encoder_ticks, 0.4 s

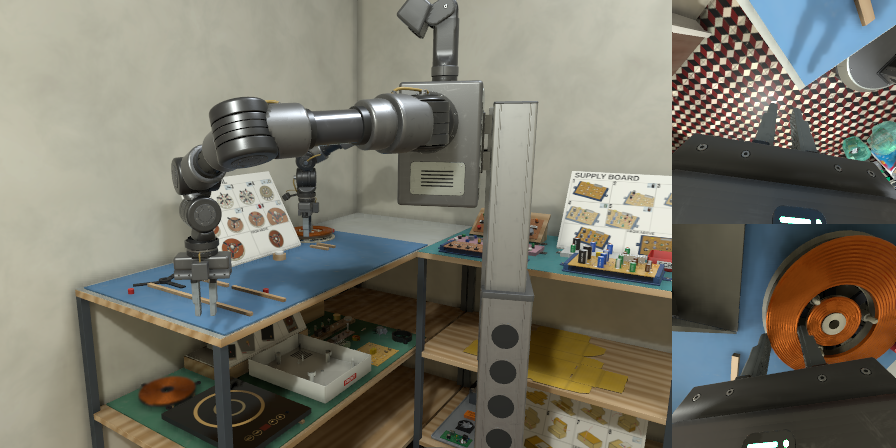R joints 87 42 -122 56 -60 17 -80, 584 -513 881, 0 0 -100, 14 -99 0, 38. L joints 90 51 -111 97 -69 -3 -115, 499 399 914, 0 0 -100, -94 -35 0, 20. Torso joints 812. Base. Camera -57 1348 1312, 27 -94 -20, -96 -27 -1
3043,2530,658,2683,1365,2240,1142,38,3068,2631,785,3151,1265,2017,745,20,812,0,0,2048

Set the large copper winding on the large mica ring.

3031,2524,658,2674,1374,2234,1143,29,3068,2632,785,3151,1265,2017,745,20,812,0,0,2048
